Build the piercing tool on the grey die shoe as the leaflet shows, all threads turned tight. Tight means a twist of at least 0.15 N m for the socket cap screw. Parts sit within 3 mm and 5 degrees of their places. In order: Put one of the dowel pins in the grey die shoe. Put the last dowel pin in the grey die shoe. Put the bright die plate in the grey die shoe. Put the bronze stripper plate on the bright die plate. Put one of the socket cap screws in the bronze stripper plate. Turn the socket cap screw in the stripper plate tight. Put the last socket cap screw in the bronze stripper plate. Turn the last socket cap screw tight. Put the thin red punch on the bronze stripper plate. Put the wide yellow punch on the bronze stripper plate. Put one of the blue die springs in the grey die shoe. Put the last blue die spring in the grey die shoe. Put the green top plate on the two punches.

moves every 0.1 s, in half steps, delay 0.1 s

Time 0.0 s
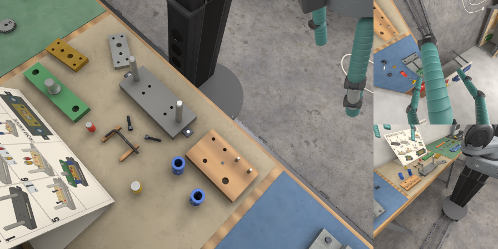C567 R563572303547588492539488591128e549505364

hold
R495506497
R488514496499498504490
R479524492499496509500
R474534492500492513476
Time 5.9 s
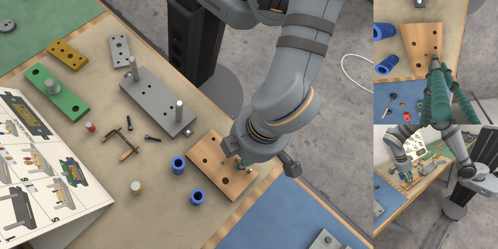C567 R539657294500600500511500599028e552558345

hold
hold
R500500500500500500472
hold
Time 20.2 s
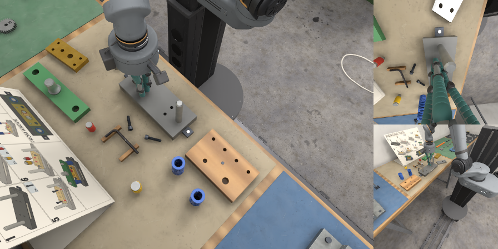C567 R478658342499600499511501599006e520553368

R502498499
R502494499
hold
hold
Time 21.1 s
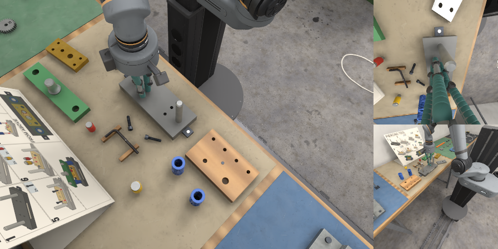C567 R478658341500600500511500599018e520553367

hold
hold
hold
R499488503
R499478503
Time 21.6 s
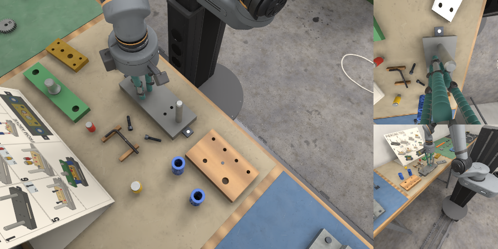C567 R478657341500600500511500599020e521552368

R498472501
R498474501
hold
R500496500
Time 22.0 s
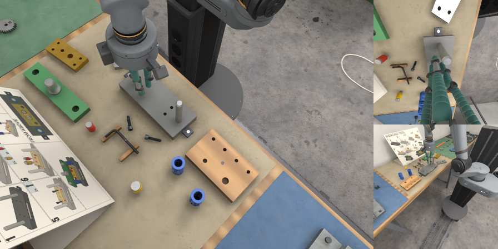C567 R478652342500600500511500599020e522551369

hold
R500500500500500500480
hold
hold
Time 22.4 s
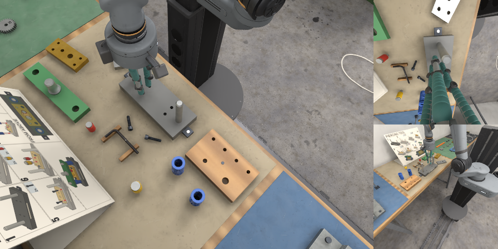C567 R478652342500600500511500599017e522551369

hold
hold
hold
R500504500
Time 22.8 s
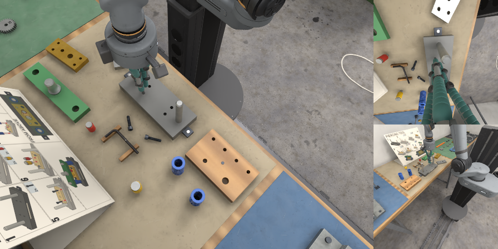C567 R478652342500600500511500599002e522551369

R500510500
R500514500
R500512500
R500512500
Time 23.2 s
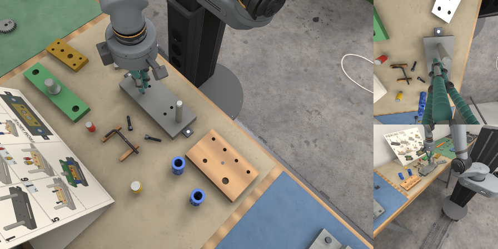C567 R478653342500600500511500599002e521551369

R500516500
R500518500
R500520500
R500522500
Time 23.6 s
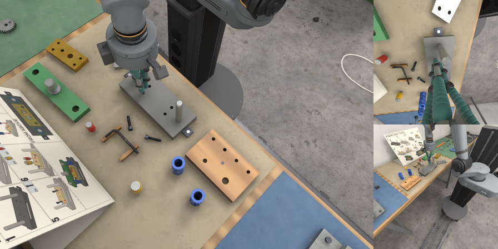C567 R478653342499600499511501599002e521551369

R500524500
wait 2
R500506500502500499506
R502490499
R516476499500496500500
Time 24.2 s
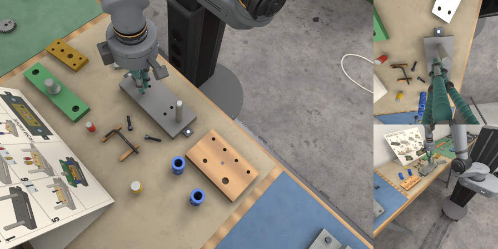C567 R478653342500600500511500599002e522551369

R537468498497492503500
R566472495493486504500
R588478492490480508500
R598482491488474508500
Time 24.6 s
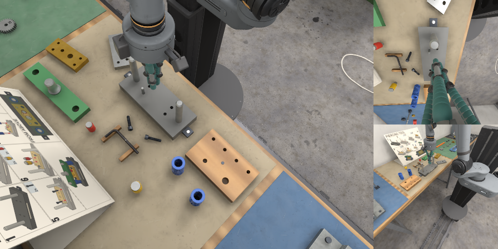C567 R491647341496600494500506600002e537546374

R602484491486472509510
R604488491484470509505
R606490490484466509504
R606490490484464508500e595498551
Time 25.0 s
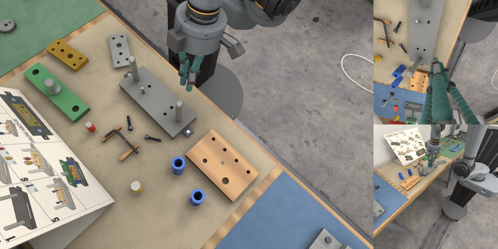C567 R514644339490598481476517596008e560543386

R606492490485464505503e591500546
R607494492487462504500e580500545
R607494492489460504504e568500545
R607494492492460503500e552500542
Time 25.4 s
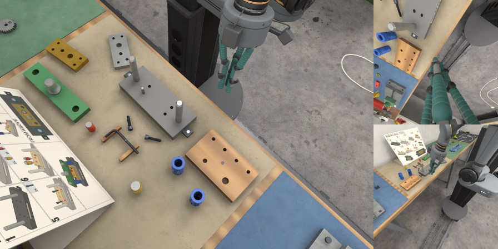C567 R537642337493594468449525582014e578543396

R609494491498458501505e537498536
R607496492502458499500e527498529
R608498494503458497505
R610496495506458498500
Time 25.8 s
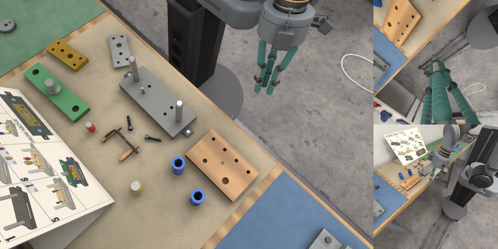C567 R561641336504594467426525563022e585543403

R609496493508460497503
R609498493510462499500
R608498494510462499503
R608498494508464499500
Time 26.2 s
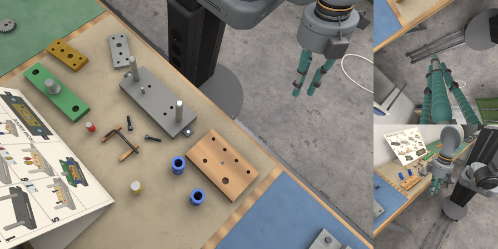C567 R584640334512597477411520540028e586543403

R608500494506466500500
R606500494504468501500
R602500496503472501500
R591500495501478502500
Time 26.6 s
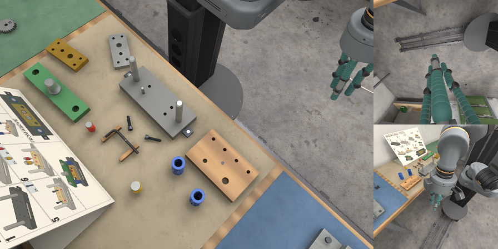C567 R607640333514598484403517518028e590544398

R578500495498484501503
R564502496498488501500
R549504496500490500500
R528502497
